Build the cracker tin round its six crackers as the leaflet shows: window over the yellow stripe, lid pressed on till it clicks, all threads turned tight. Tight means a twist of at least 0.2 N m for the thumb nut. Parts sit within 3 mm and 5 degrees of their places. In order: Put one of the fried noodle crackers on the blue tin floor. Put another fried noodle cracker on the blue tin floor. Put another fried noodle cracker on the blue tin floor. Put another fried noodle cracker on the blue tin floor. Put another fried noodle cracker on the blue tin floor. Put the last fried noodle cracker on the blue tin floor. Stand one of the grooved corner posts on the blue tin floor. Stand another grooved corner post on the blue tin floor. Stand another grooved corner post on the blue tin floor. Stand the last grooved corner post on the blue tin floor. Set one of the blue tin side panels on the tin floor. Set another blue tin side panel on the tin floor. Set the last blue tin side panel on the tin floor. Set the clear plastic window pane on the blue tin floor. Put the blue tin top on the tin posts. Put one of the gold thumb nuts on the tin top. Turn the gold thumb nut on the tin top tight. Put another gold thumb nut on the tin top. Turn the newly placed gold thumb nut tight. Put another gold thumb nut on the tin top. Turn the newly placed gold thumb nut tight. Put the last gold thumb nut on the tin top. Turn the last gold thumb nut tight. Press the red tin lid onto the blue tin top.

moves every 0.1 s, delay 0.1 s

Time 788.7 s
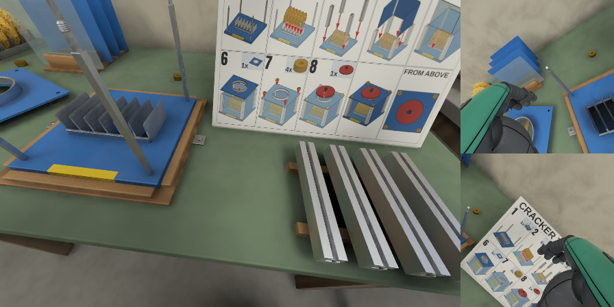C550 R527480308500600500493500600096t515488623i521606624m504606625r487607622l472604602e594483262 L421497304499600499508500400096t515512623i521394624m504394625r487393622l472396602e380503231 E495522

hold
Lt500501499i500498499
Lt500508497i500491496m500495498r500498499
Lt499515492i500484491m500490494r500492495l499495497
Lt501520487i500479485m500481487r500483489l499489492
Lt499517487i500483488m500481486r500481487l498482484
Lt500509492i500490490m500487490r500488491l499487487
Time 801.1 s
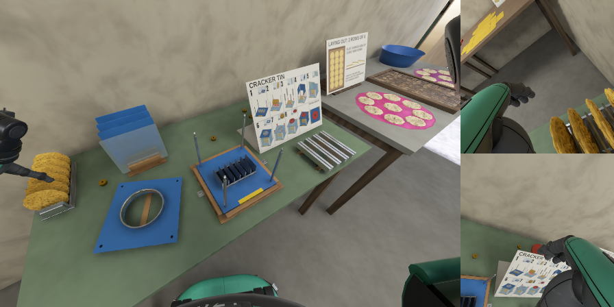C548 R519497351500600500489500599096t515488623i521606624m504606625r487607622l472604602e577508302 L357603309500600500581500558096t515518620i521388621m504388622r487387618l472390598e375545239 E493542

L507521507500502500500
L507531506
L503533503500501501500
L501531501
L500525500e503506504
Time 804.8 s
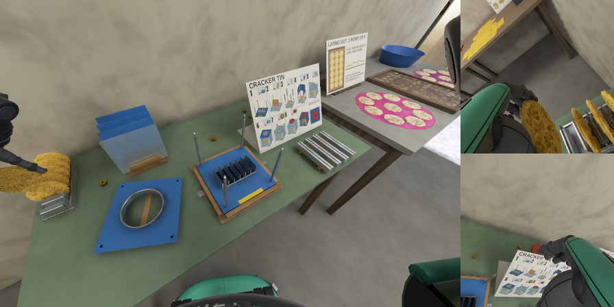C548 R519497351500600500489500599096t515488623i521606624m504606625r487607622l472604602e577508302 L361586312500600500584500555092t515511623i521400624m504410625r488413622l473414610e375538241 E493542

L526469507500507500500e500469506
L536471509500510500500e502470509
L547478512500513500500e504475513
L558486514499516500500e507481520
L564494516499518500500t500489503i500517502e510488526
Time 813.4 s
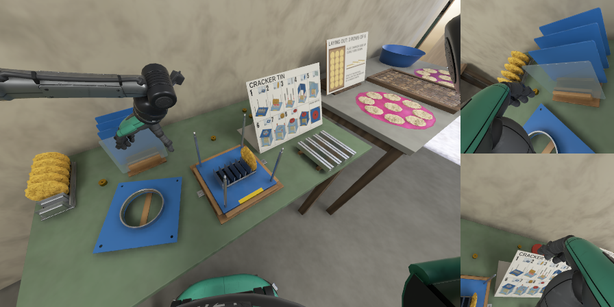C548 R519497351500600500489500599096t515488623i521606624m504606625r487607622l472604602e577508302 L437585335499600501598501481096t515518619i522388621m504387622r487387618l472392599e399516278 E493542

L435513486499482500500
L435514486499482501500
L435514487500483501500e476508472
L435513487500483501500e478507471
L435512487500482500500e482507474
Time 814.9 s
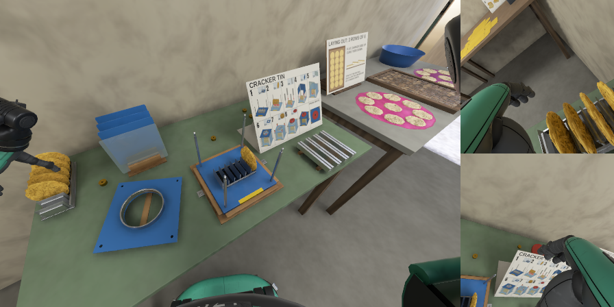C548 R519497351500600500489500599096t515488623i521606624m504606625r487607622l472604602e577508302 L354602319499600500583500556096t515518619i522388621m504387622r487387618l472391599e378528251 E493542

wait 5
L501500500
hold
hold
hold
L500511499
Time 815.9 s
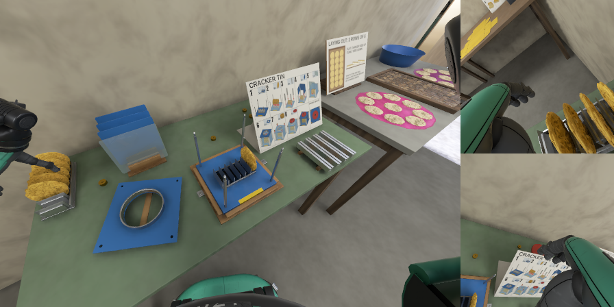C548 R519496351500600500489500599096t515488623i521606624m504606625r487607622l472604602e577508302 L354602319499600500583501555096t515518619i522388621m504387622r487387618l472391599e378528252 E493542

L499522499l500499499e503502507
L499531499e504505509
L499531501
L500531500
L500523501
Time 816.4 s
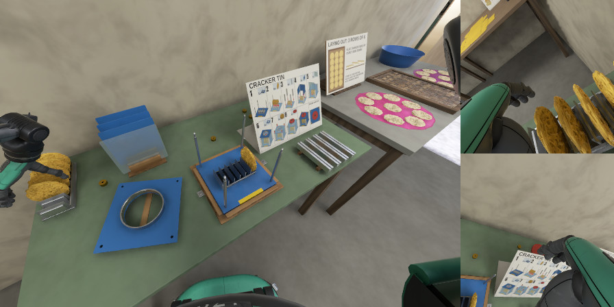C548 R519497351500600500489500599096t515488623i521606624m504606625r487607622l472604602e577508302 L354615319499600500583501555096t515518619i522388621m504387622r487387618l472392600e380532256 E493542

L500514499
hold
hold
hold
hold
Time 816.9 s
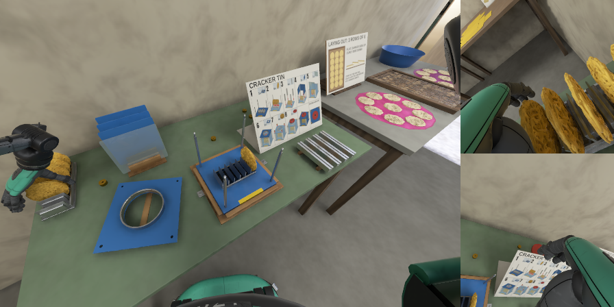C548 R519497351500600500489500599096t515488623i521606624m504606625r487607622l472604602e577508302 L354620319499600500583501555096t515518619i522388621m504387622r487387618l472392600e380534257 E493542

Lt500497503i499505503m500505503r500504503l500507505
Lt500491505i499511505m500511504r500510504l500511507
Lt500489504i500513504m500512503r500512503
Lt500487502i500512502m500511501r500511501l500504502
Lt500501500i500496499m500505500r500505500
Lt500504499i500497500m500500501r500505500l500501501
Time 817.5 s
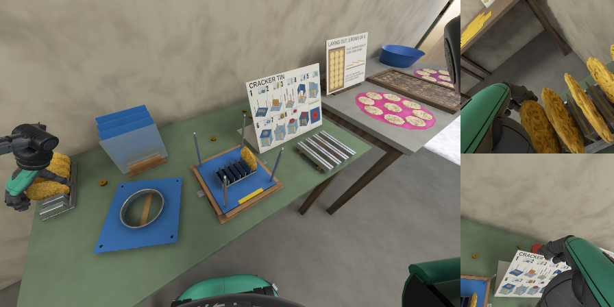C548 R519497351500600500489500599096t515488623i521606624m504606625r487607622l472604602e577508302 L354620319499600500583501555094t515509623i521399624m504401625r488401621l472403606e380533257 E493542

Lt500501500i500508502m500499500r500505500l500502501
Lt500493501i500513502m500501500
Lt500488503i500511502m500503500
Lt500487503i499506501
Lt501484504i499511501m500507500r500505500l500504501
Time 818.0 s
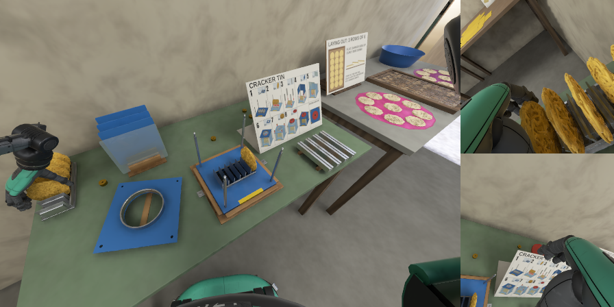C548 R519497351500600500489500599096t515488623i521606624m504606625r487607622l472604602e577508302 L354620319499600500583501555095t515511623i522400625m504403626r488406621l472405607e380533257 E493542

Li499513501l500505502
Lt501487503
hold
hold
hold
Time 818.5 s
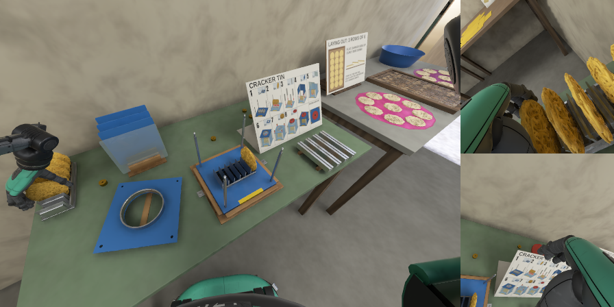C548 R519497351500600500489500599096t515488623i521606624m504606625r487607622l472604602e577508302 L354620319499600500583501555090t515509624i521399624m504409625r488411621l472410609e380533257 E493542

L500498500
L500495500
L500485500
L501473500
L501457500
L500443499
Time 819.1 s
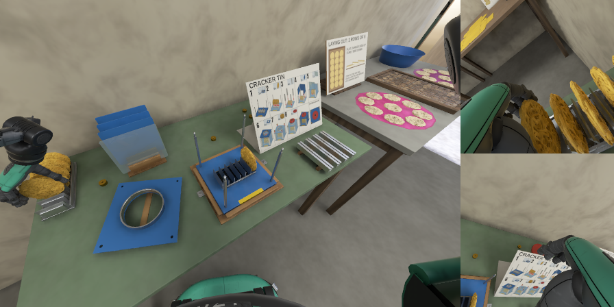C548 R519497351500600500489500599096t515488623i521606624m504606625r487607622l472604602e577508302 L354607319499600500583501555090t515509624i521399624m504409625r488411621l472410609e379530253 E493542

L504433500500501500500e495479487
L511431501500503500500
L525438504499507500500
L542452508499511500500
L557468512499516500500
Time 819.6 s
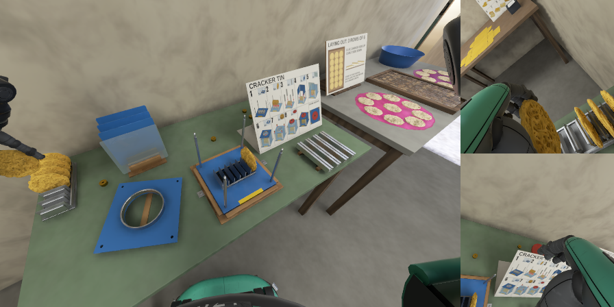C548 R519497351500600500489500599096t515488623i521606624m504606625r487607622l472604602e577508302 L363580321499600500588501548090t515509624i521399624m504409625r488411621l472410609e377522248 E493542

L566483513500519500500e506490511
L570493513500520500500t501488503i499515502r500501500e509490517
L572497513500520500500e512490523
L572499513499520500500e515491527
L571496514499520499500e518489529
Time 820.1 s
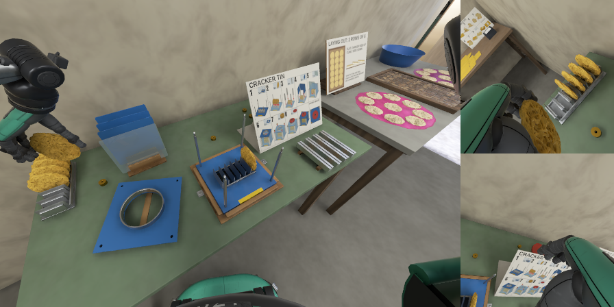C548 R519497351500600500489500599096t515488623i521606624m504606625r487607622l472604602e577508302 L401574327498600501599502513091t515510624i521399624m504409625r488411621l472410609e382517257 E493542

L571498513499520499500e523484531
L571497513500520499500e527481531
L571497513500520499500e530485532
L571497513500520499500e533489532
L571497513500520499500e538484530
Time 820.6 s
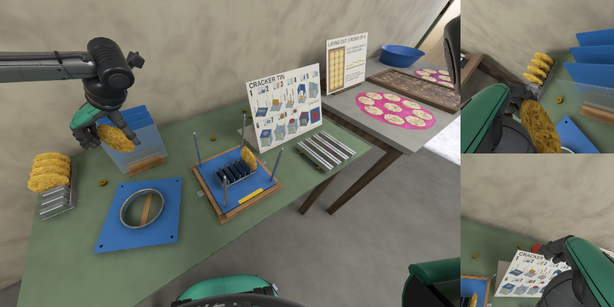C548 R519497351500600500489500599096t515488623i521606624m504606625r487607622l472604602e577508302 L433573333498600500598502482091t515510624i521399624m504409625r488412621l472410609e396510273 E493542

L570497513500520500500e542483528
L570496513500520500500e543488526
L570496513500520499500e543494524
L570497513500520499500t500489503i500515502
L570497513501520499500
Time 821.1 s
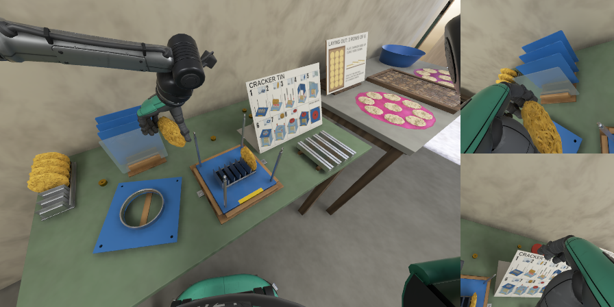C548 R519497351500600500489500599096t515488623i521606624m504606625r487607622l472604602e577508302 L472572340498600500585501447091t515510624i521399624m504409625r488412621l472410609e418505286 E493542

L570497513501520499500
L570496514501520499500
L569501513500519499500
L568507513500519499500
L556522511501516499500e539530510
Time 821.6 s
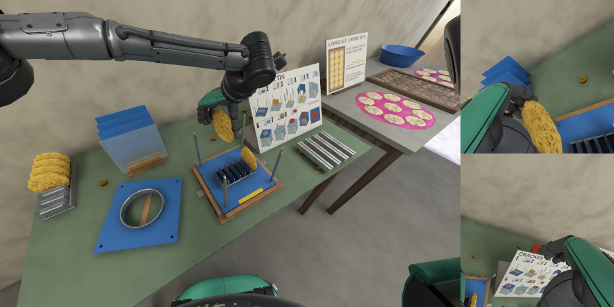C548 R519497351500600500489500599096t515488623i521606624m504606625r487607622l472604602e577508302 L503572345499600500565501424091t515510624i522399624m504409625r488412621l472410609e442509293 E493542

L538541509501511500500e523551511
L518550505501506500500e510556509
L505542503e503546505
L499526502e497528501
L498512500
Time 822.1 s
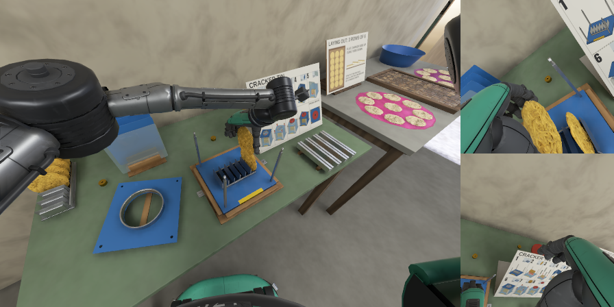C548 R519497351500600500489500599096t515488623i521606624m504606625r487607622l472604602e577508302 L514591347499600500556501417091t515510624i522399624m504409625r488412621l472410609e449530296 E493542

hold
hold
hold
L500513500e501515500
L501526500t502489503i499515502e502530499
